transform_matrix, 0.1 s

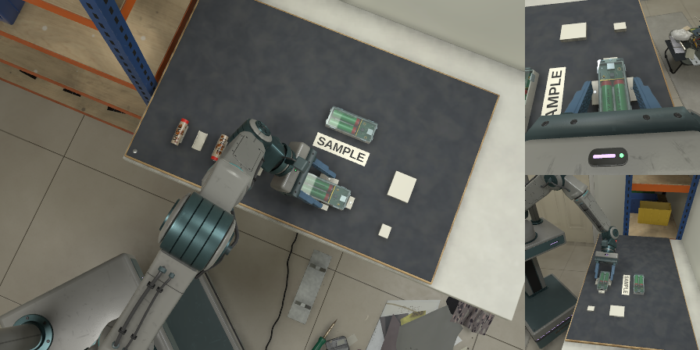R 616 146 44, 47 -64 -60, -79 -61 2, 64. Camera 397 20 1347, 9 16 -98, 89 -46 0
matrix: 0.383 -0.793 0.474 0.616 -0.468 -0.609 -0.640 0.146 0.796 0.023 -0.605 0.044; gripper: 0.064

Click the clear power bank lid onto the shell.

matrix: 0.384 -0.793 0.472 0.616 -0.472 -0.608 -0.638 0.146 0.794 0.022 -0.608 0.045
